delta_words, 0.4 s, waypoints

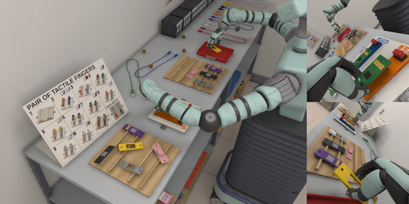R 376 896 1470, -2 100 -1, -86 -3 -51, 29, tips 13 19 104, 18 60 105, 3 61 105. L 50 931 976, 4 100 0, -50 2 -87, 29, tips 13 -18 105, 17 -60 105, 4 -60 105. Base. Camera 1847, 1 68 74, 100 -1 0

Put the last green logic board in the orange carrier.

R up 1 near 1 close 14t501515496i499490498m500495499 L down 4 near 1 close 14t501485497i500510498m499506498 B500500500
